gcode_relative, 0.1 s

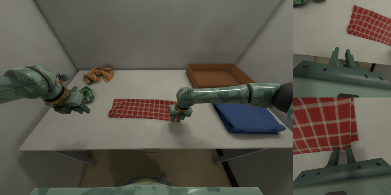R 442 -179 19, -1 0 -100, -2 -100 0, 22. L 397 281 183, 20 -9 -98, -2 -100 9, 22. Base. Head 0 49. Camera 151 0 554, 66 0 -75, 0 -100 0

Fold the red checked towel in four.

G4 P0
